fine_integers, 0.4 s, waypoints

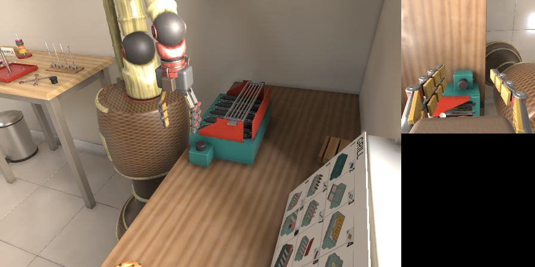R 53 -427 994, 0 0 -100, -73 68 0, 85. Base. Camera -136 -1169 1458, 27 79 -55, 93 -36 -6
5313,-42709,99357,12501,-28799,41,8547,0,0,0

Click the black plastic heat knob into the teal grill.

done
